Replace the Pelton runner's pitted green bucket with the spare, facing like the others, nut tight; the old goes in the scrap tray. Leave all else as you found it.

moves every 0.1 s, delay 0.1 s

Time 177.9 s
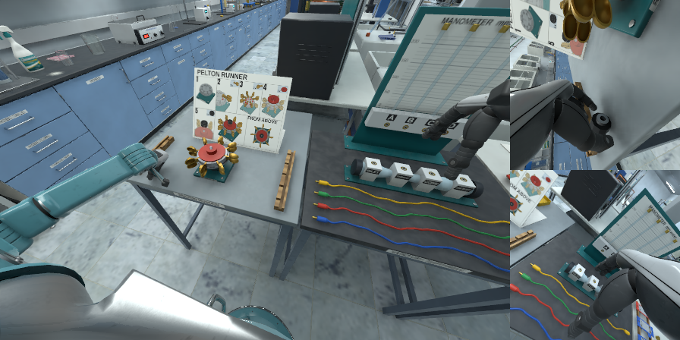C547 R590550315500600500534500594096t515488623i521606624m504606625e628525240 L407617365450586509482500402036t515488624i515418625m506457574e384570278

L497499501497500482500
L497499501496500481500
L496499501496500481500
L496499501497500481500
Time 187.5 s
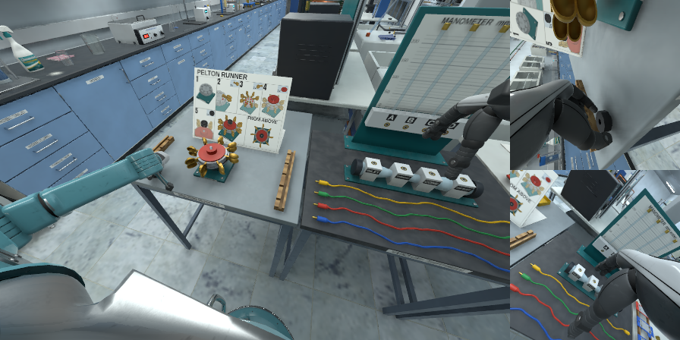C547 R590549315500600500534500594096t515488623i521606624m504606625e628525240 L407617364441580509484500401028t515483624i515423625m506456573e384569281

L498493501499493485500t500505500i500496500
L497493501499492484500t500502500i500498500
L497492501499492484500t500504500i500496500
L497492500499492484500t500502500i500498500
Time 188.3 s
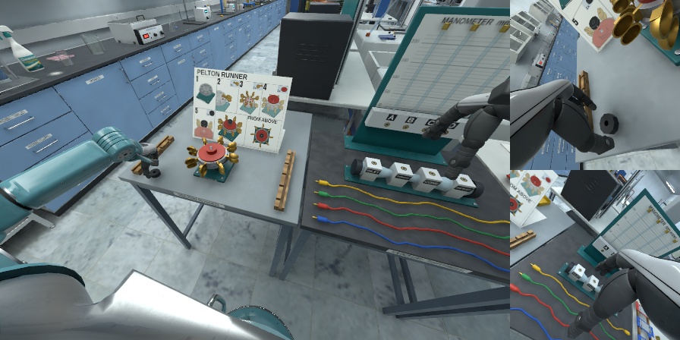C547 R590549315500600500534500594096t515488623i521606624m504606625e628525240 L406612364482598499507500400039t515490624i515416625m506456574e380563277

L498495499501494487500t500503500i500497500
L498496499501495490500t500502500
L499498500501497495500
hold
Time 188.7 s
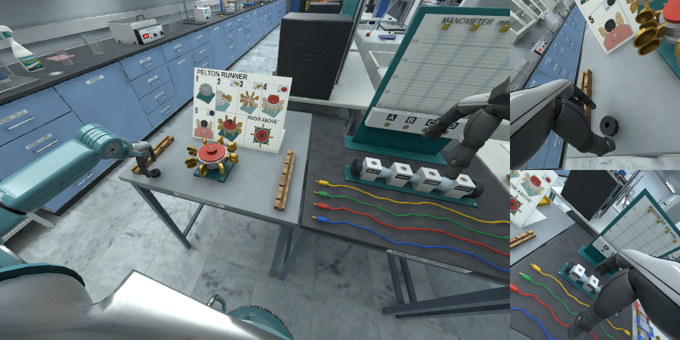C547 R590549315500600500534500594096t515488623i521606624m504606625e628525240 L406610364500600500516500401044t515493624i515413625m506456574e380566273

L500500500500500500500
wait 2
Lm500500501
Lt500504501i502494501m499499512
Lt500511501i504488501m498491532
Lt500516499i505487500m498462546
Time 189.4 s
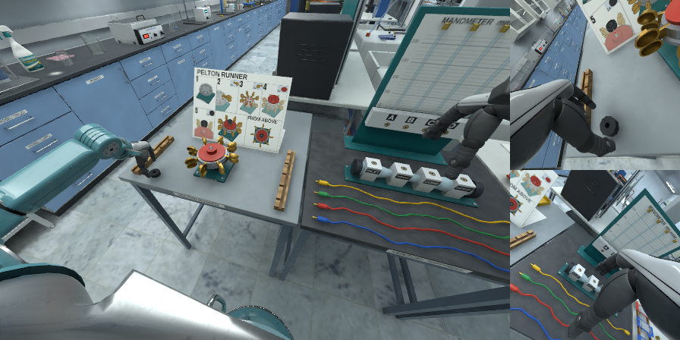C547 R590549315500600500534500594096t515488623i521606624m504606625e628525240 L406610364500600500516500401046t515495625i515411626m506457578e380566273

Lt500514498i505489498m499441536
Lm500456518
Li501496499m500475502
Lm500489499
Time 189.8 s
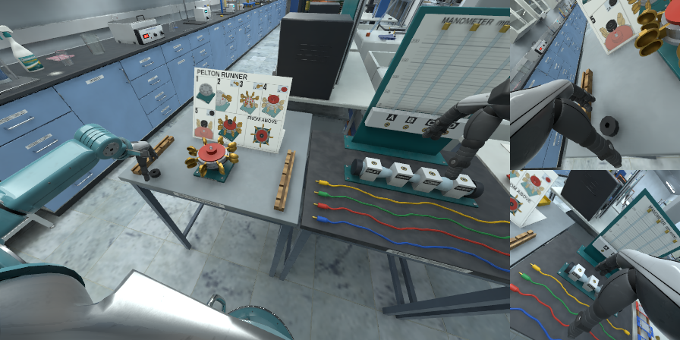C547 R590549315500600500534500594096t515488623i521606624m504606625e628525240 L406610364500600500516500401096t515512623i521396625m504405626e380566273

hold
hold
hold
hold
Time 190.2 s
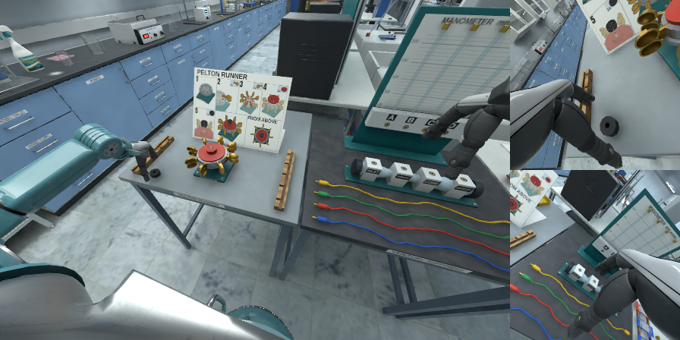C547 R590549315500600500534500594096t515488623i521606624m504606625e628525240 L406610364500600500516500401096t515512623i521394624m504394625e380566273

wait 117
L500501500t500498501i500502501m500502500
Lt500495501i500505501m500503500
L500502500t500493502m500501500
Lt500489502i500505501m500501500
L500502500t500497500i500499499m500505500
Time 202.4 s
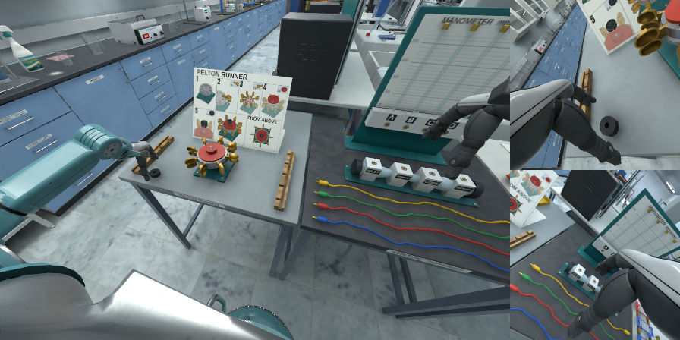C547 R590549315500600500534500594096t515488623i521606624m504606625e628525240 L406611364500600500516500401092t515507624i521402627m504396625e380567273

Lt500497499
L500502500t500500499i500496498m500505500
Lt500497500i500499498m500505500
L500502499i500502498m500505500
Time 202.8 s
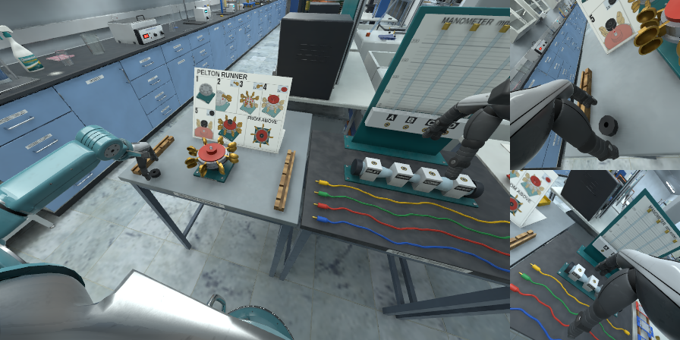C547 R590549315500600500534500594096t515488623i521606624m504606625e628525240 L406611364500600500516500401084t515502624i521405627m504402625e380567273

Lt500495501i500495499m500501501
L500502500t500489500i500497500m500503500
L500502500t500496500i500504499m500505500
Lt500498500
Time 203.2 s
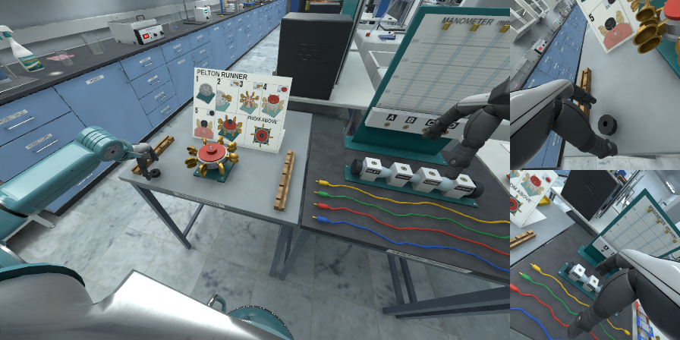C547 R590549315500600500534500594096t515488623i521606624m504606625e628525240 L406612364500600500516500401075t515494625i521402627m504406625e380567273

L500501500t500498500i501505498m500505500
L500502500i501506499m500505500
Lt500497500i500505500m500505500
L500502499t500497500i500506500m500505500
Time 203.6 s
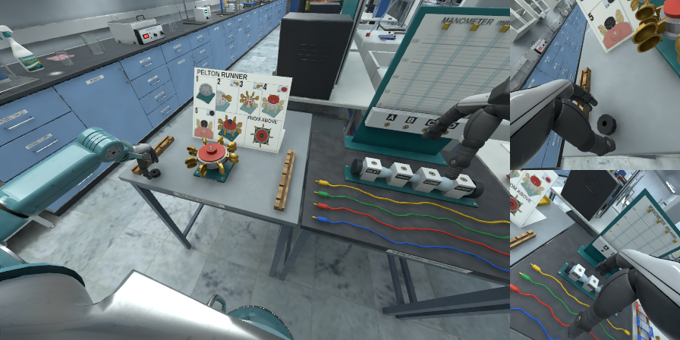C547 R590549315500600500534500594096t515488623i521606624m504606625e628525240 L406613364500600500516500401066t515493625i521410625m504412625e380567272

Lt500497500i500505500m500505500
L500502500t500497500i500505500m500505500
L500502500t500497500i500505500m500505500
L500505500t500497500i500505500m500504500
